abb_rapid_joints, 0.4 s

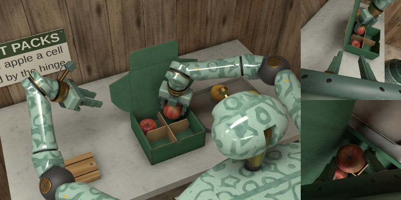R joints 117 11 -108 76 -111 86 81, 630 -43 88, 24 -1 -97, -65 -74 -15, 68. L joints 89 37 -37 64 -117 119 -96, 643 232 231, 9 -77 -64, -99 -12 0, 40. Torso joints 205. Base. Camera -267 382 1070, 68 -26 -69, -39 -92 -4
T_ROB_R: MoveAbsJ [117.3,11.1,-108.3,75.5,-111.5,85.8,81.4], vmax, fine, tool0;
T_ROB_R: g_MoveTo 68.1;
T_ROB_L: MoveAbsJ [88.8,37.4,-37.3,63.9,-117.0,119.0,-96.1], vmax, fine, tool0;
T_ROB_L: g_MoveTo 40.3;
Set_torso [204.8];
Set_base [0.0,0.0,0.0];

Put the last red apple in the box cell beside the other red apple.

T_ROB_R: MoveAbsJ [112.5,10.2,-109.4,73.4,-113.5,82.1,83.0], vmax, fine, tool0;
T_ROB_R: g_MoveTo 78.1;
Set_base [0.0,-0.1,0.0];
